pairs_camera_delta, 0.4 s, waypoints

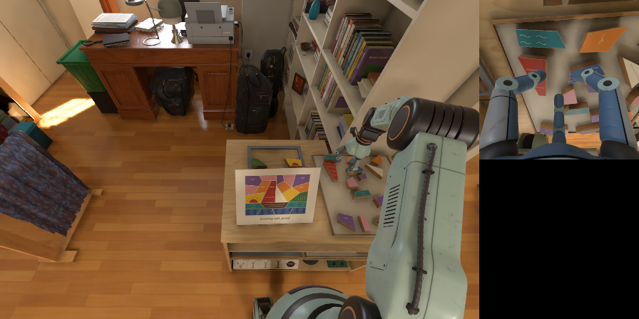R 470 16 897, -1 60 80, 84 44 -32, 47, tips 0 -32 147, 27 16 147, -28 16 147. Base. Camera 798, 0 -60 -80

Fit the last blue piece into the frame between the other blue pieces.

position x=+50 y=+4 z=-3 rotation rx=-0.4 ry=+19.8 rz=+25.5 grip=-1 thumb thumb_x=+0 thumb_y=+1 thumb_z=+0 index index_x=+0 index_y=+0 index_z=+0 middle middle_x=+1 middle_y=+0 middle_z=+0 | base forward=+0 left=+0 turn_left=+0.0
